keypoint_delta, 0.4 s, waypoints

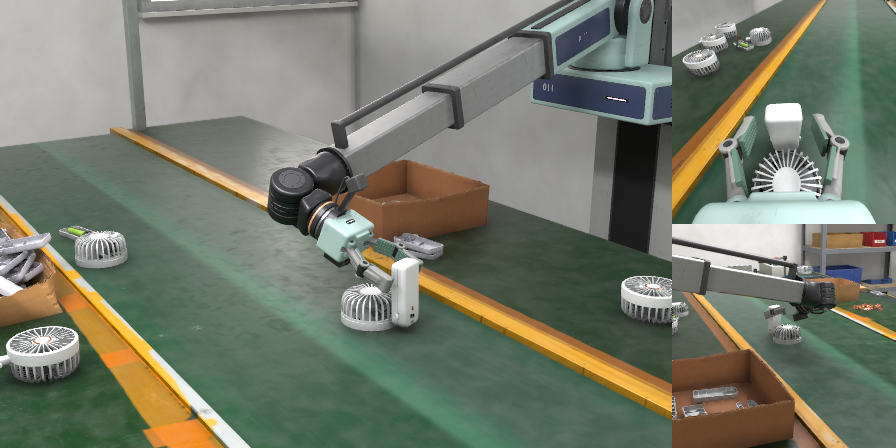R 89 472 1258, 74 39 -55, -60 1 -80, 69. Camera 558, 0 30 95, 100 1 0

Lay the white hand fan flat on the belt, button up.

R519473485470565524469565524
